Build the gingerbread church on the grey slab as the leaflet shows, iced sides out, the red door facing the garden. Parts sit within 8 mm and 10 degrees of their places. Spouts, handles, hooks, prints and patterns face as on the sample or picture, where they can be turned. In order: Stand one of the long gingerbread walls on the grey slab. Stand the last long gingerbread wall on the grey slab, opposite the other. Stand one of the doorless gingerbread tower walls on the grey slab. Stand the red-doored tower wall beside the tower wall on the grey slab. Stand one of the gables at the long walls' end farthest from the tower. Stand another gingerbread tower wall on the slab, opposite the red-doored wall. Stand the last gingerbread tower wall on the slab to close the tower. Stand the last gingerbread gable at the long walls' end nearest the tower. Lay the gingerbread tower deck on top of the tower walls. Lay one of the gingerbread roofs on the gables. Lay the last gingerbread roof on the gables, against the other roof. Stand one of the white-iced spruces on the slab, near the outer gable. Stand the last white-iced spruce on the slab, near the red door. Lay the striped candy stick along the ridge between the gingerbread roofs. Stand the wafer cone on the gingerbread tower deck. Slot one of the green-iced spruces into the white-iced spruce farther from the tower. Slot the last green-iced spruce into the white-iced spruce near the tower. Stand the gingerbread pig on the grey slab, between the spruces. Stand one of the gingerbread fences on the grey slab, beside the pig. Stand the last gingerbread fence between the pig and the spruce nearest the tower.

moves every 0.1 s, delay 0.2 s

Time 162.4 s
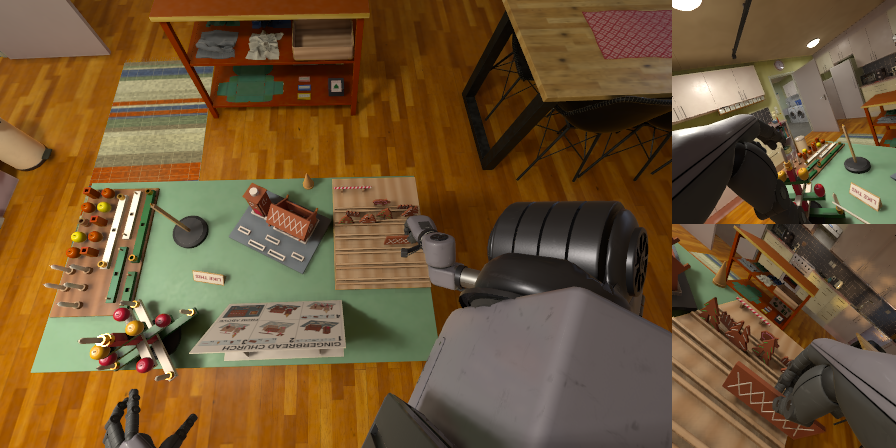C569 R562721325502600500490500600002t515538624i521555625m505554625r489540561l473538556e617627259 L420652217473582550578549462096t515512623i526395624m505394625r484394622l460398603e522645148 E441569

R462493506500482495500r500501497l500501498
R461492507500481496500
R462491506500480497500
R464489505500480497500r500501499l500501498
R466488504500480497500
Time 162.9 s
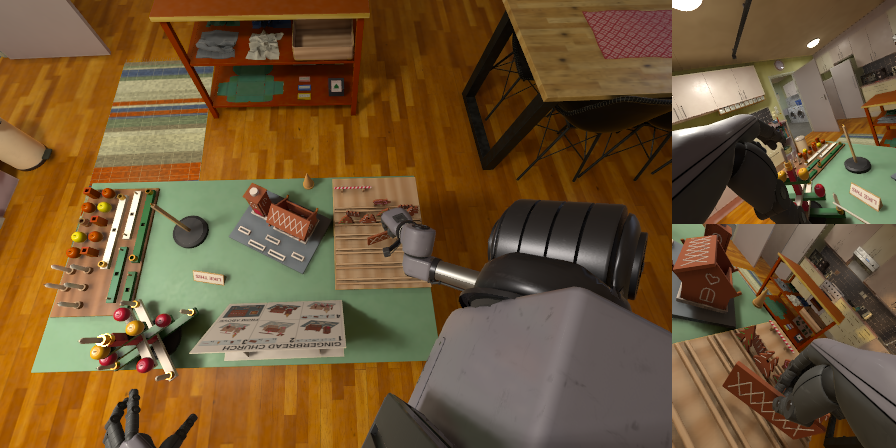C569 R543717329509600502461502592002t515538624i521555625m505554625r488541557l473538553e609634260 L420652217472582550578549462096t515512623i526395624m505394625r484394622l460398603e522645148 E441569

R468486503500480498500
R471485502499481498500
R472483501499480498500
R474481501500480498500
R476480500501480498500
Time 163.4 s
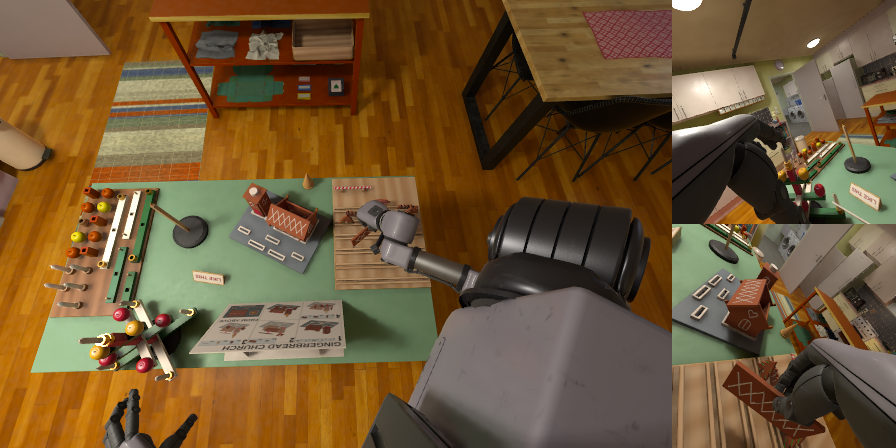C569 R527710330513599505431505573002t515538624i521555625m505554625r488542557l472539551e601640263 L420652217473582550578549462096t515512623i526395624m505394625r484394622l460398603e522645148 E441569

R476481500500481498500
R475481500500481497500
R476482500500481497500
R475484499500481497500
R475485500500480497500
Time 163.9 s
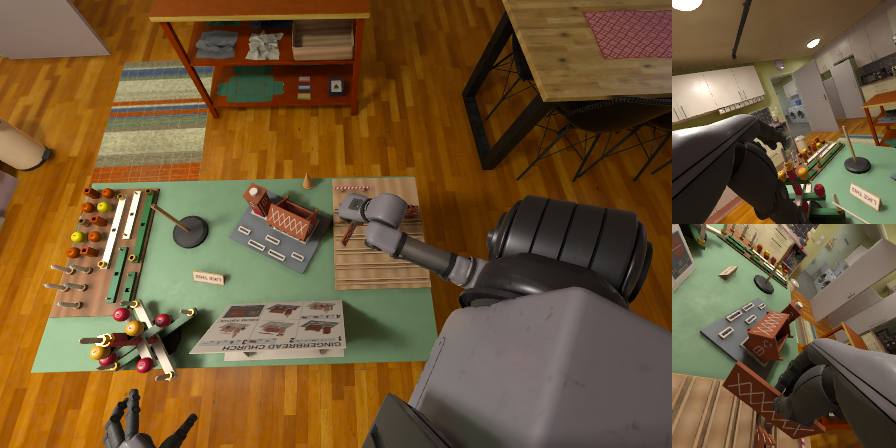C569 R514700331514598511411508544002t515538624i521555625m505554625r488542557l472539551e595643268 L420652217473582550578549462096t515512623i526395624m505394625r484394622l460398603e522645148 E441569

R475487501500481497500
R475488503500481496500
R475492504499481496500
R474494505499481496500
R476497507500481496500
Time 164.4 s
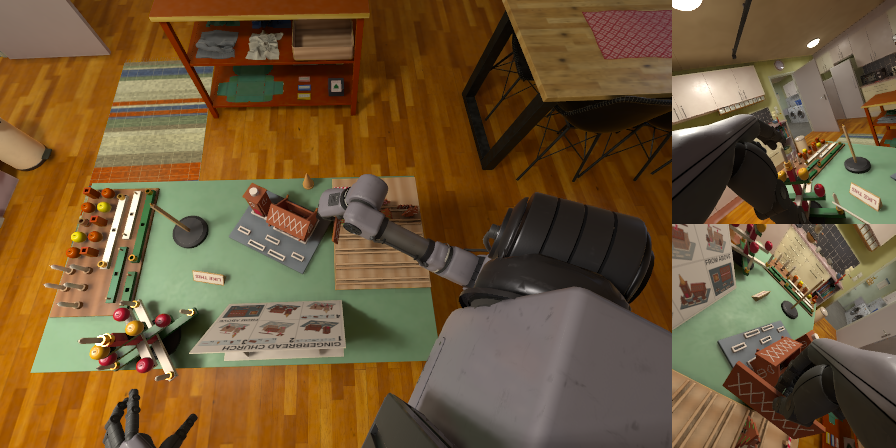C569 R500693331516597517402514510002t515538624i521555625m505554625r488542557l472539551e583648275 L420652217473582550578549462096t515512623i526395624m505394625r484394622l460398603e522645148 E441569

R475498508500481495500
R475501509500481495500
R476503509499482496500
R478504510499482496500
R479505513499481495500
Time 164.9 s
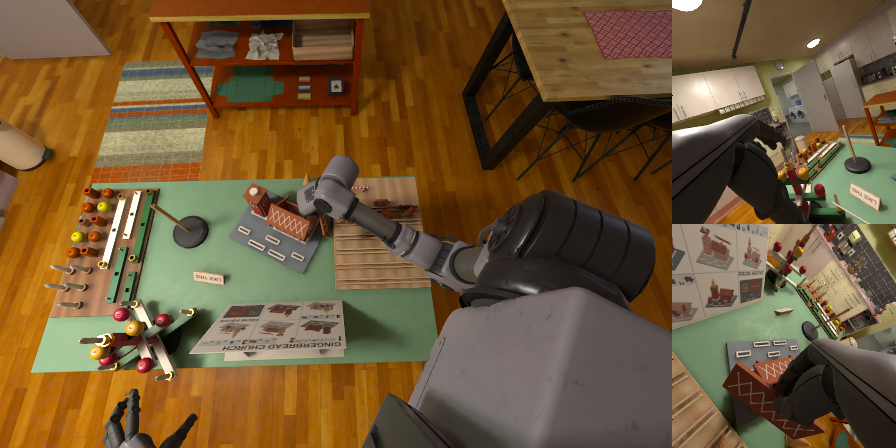C569 R487692336517596522406522476002t515538624i521555625m505554625r488542557l472539551e565651283 L420652217472582550578549462096t515512623i526395624m505394625r484394622l460398603e522645148 E441569

R480507514499481495500
R482509515499481496500
R485510515499481495500
R486510516499481495500
R486510515499481495500
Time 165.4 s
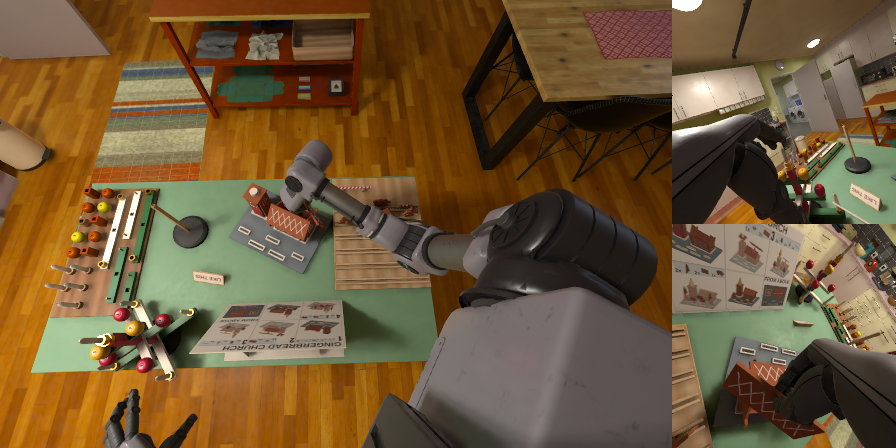C569 R477696343517595526421529445002t515538624i521555625m505554625r488542557l472539551e547649292 L420652217472582550578549462096t515512623i526395624m505394625r484394622l460398603e522645148 E441569

R487511514500481495500
R488511512500482495500
R489511510500483495500
R492510506500485495500
R493510503500488496500
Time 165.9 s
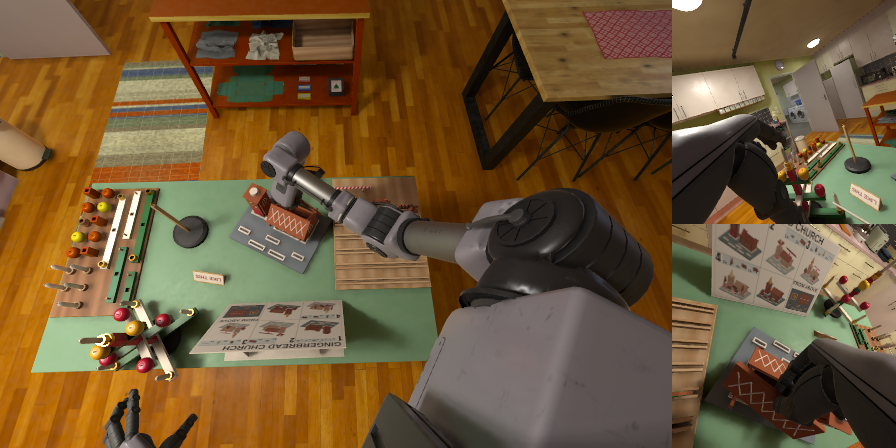C569 R471702350517594530447534422002t515538624i521555625m505554625r488542557l472539551e530642300 L420652217472582550578549462096t515512623i526395624m505394625r484394622l460398603e522645148 E441569

R496509502500493498500
R498508501500497499500
R500505500500499500500
hold
hold
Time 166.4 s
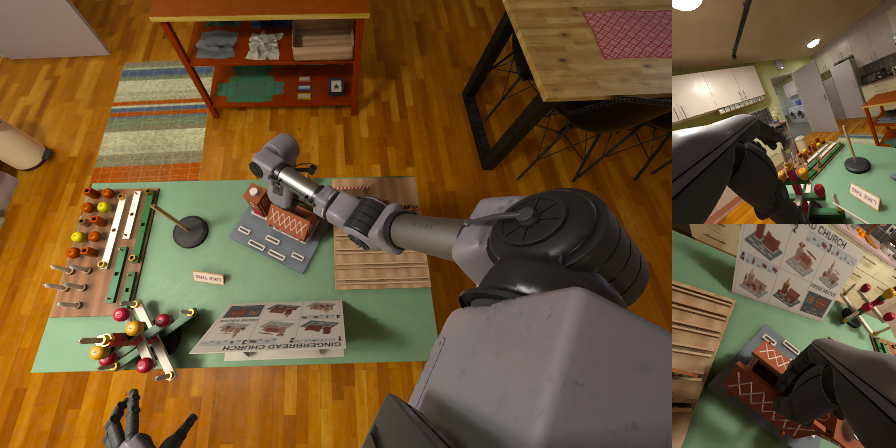C569 R468707352517593532461536415002t515538624i521555625m505554625r488542557l472539551e520637303 L420652217473582550578549462096t515512623i526395624m505394625r484394622l460398603e522645148 E441569

hold
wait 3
R499503499502499499500
R498505498504499498500
R498506498
R499506500
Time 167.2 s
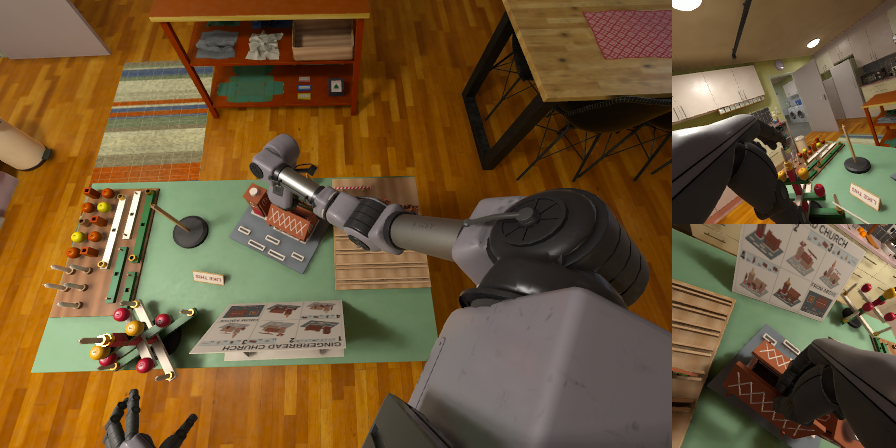C569 R468707352516593533462537415002t515538624i521555625m505554625r488542557l472539551e520637302 L420652217473582550578549462096t515512623i526395624m505394625r484394622l460398603e522645148 E441569

R500505501
R500505500
R500505500
R500504500
hold
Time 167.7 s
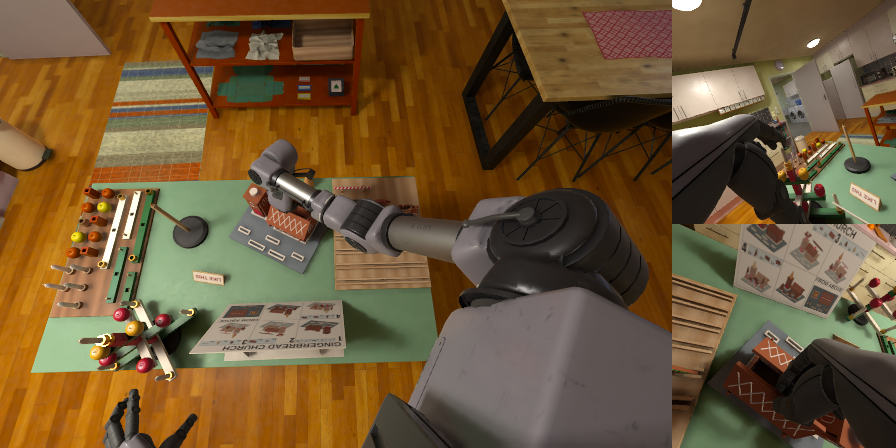C569 R468710352518592535463539416002t515538624i521555625m505554625r488542557l472539551e518636301 L420652217473582550578549462096t515512623i526395624m505394625r484394622l460398603e522645148 E441569

hold
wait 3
Rt502508497i500495498m500496498
R500499501t501500500i500499500m500499500
R501499501t500499500i500501500m500501500
Ri500501500
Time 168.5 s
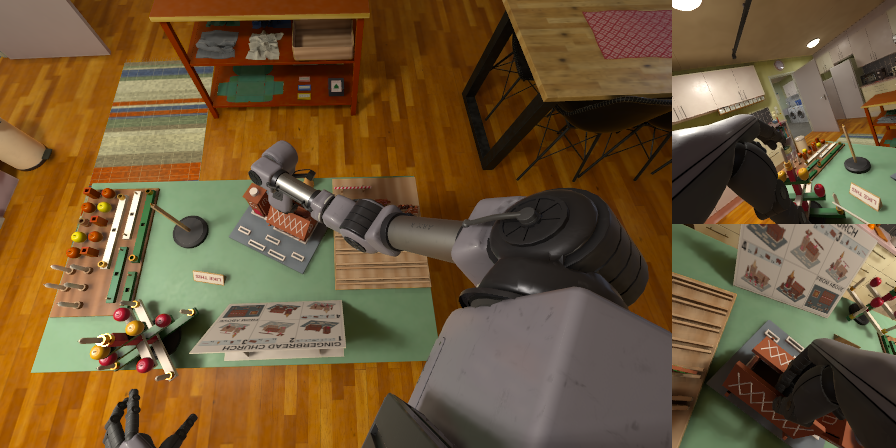C569 R467711352517592535463539416002t515538624i521555625m505554625r488542557l472539551e518636301 L420652217473582550578549462096t515512623i526395624m505394625r484394622l460398603e522645148 E441569

R500500499t500500499i500501500m500501500
R498501497i500501500m500502500
R497501495t500498500i500503500m500503500
R497500494i500502500
R497499495m500501500
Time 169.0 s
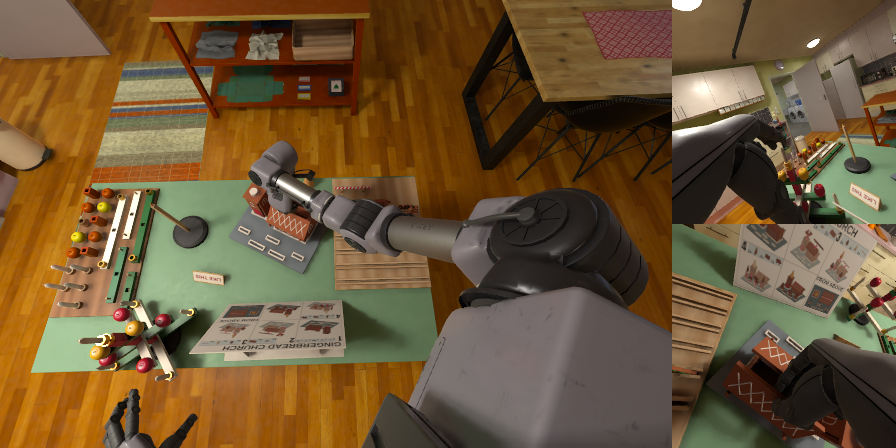C569 R467711351518592535463539416006t515536624i521557625m505557625r488542557l472539551e518636301 L420652217473582550578549462096t515512623i526395624m505394625r484394622l460398603e522645148 E441569

R498499495
R498499496
R498499496
R498498497
R499497498
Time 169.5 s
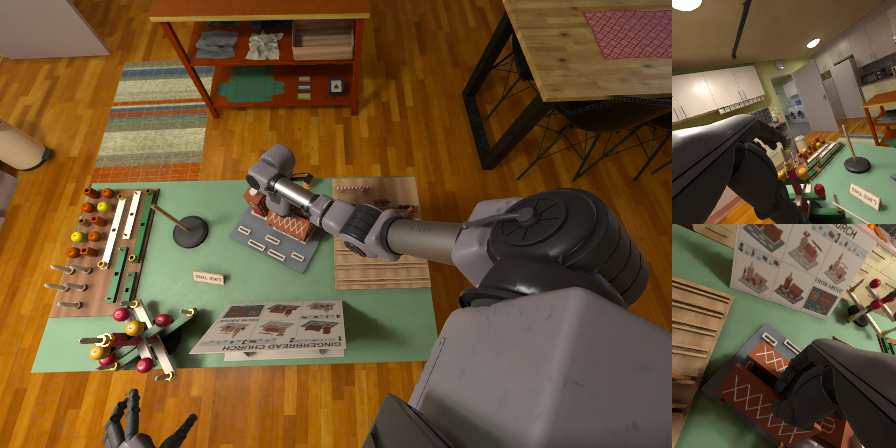C569 R466711348517592535463539416010t515534624i521559625m505559625r488542557l472539551e518637299 L420652217473582550578549462096t515512623i526395624m505394625r484394622l460398603e522645148 E441569

R500497498
R499496498m500501500r500499504l500499504
R499494499i500501500r500499505l500498505
R500491500r500499505l500498505
R501487500r500499505l500499504
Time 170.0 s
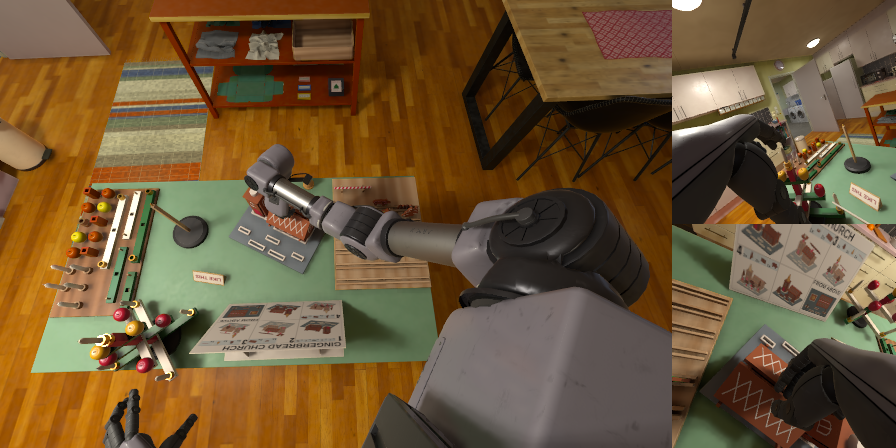C569 R465709347517592535463539416010t515534624i521559625m505559625r488541559l473539553e518638298 L420652217473582550578549462096t515512623i526395624m505394625r484394622l460398603e522645148 E441569

R501483500r500499504l500500503
R503483500499499500500r500499503
R508487500r500500502
R517496499497497500500l500500501
R527504498495495500500t500498500i500502500m500502500
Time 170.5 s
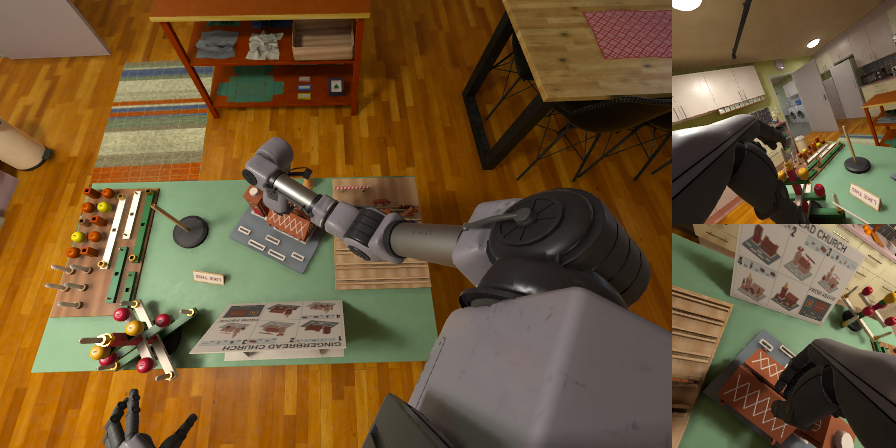C569 R466702347517592535463539415011t515534624i522560625m505559625r489540565l473537559e520639298 L420652217473582550578549462096t515512623i526395624m505394625r484394622l460398603e522645148 E441569

R537509498493493500500t500495500i500505500m500505500
R545511498491492501500t500495500m500505500
R550513498491491501500
R553514499491490501500
R554514500491490501500
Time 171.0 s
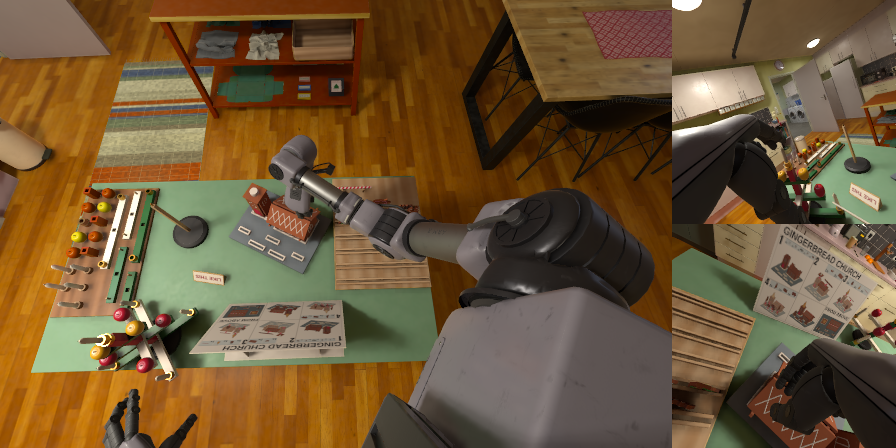C569 R484705346512596526473529408020t515530624i522564625m505564625r489540566l473537560e534643300 L420652217473582550578549462096t515512623i526395624m505394625r484394622l460398603e522645148 E441569

R554514502490490502500
R552514503491490502500
R551514503491489502500
R550513504491490503500
R548513505492491503500
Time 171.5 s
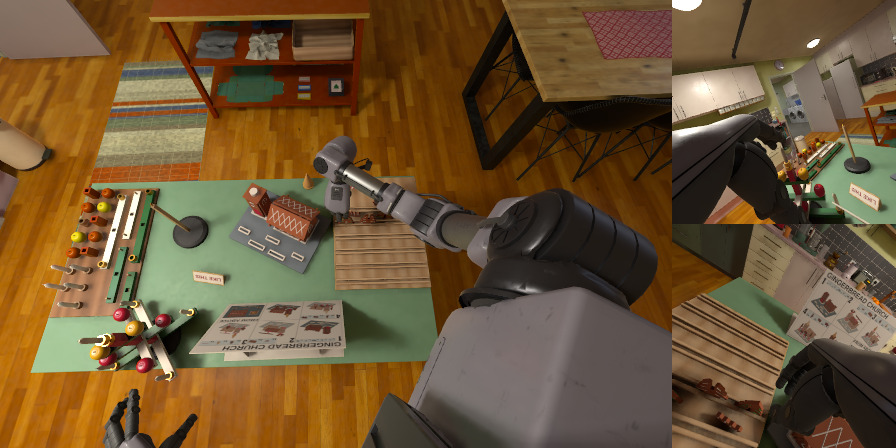C569 R511712345506599513490513401021t515529624i522565625m505565625r489540566l473537560e557644306 L420652217473582550578549462096t515512623i526395624m505394625r484394622l460398603e522645148 E441569

R538512505494492502500
R527511503495494502500
R515510502497497501500
R507508501499499500500
hold
